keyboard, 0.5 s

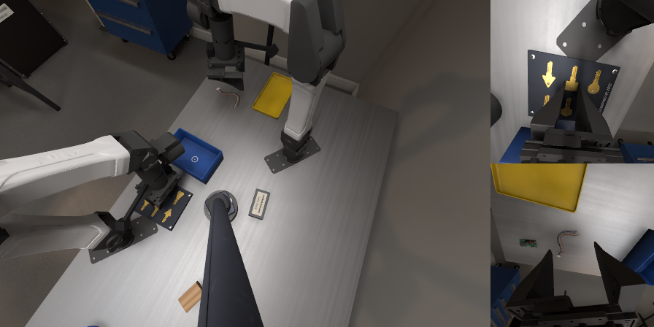R -10 479 482, 2 100 1, -4 2 -100, 75. L -271 594 94, -9 98 -17, -89 0 45, 24. Camera 619, 0 93 36, 100 0 0

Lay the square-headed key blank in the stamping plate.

L> r1 s4 k1
